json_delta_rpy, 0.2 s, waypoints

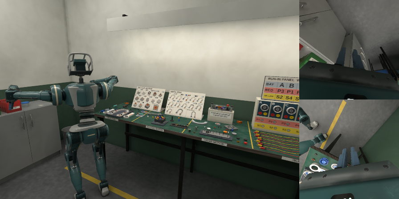R 509 -233 127, 2 1 -100, 97 -26 1, 12. L 495 578 129, 10 24 -96, -96 29 -3, 22. Base. Camera -1540 334 611, 79 -56 -23, -57 -82 2

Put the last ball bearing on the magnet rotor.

{"right": {"position": {"x": -0.9, "y": -41.1, "z": -0.5}, "rotation": {"roll": 0.0, "pitch": 0.0, "yaw": 5.0}, "grip": 0.14}, "left": {"position": {"x": -0.3, "y": 0.0, "z": -0.1}}, "base": {"forward": 0.1, "left": 0.1, "turn_left": 0.0}}
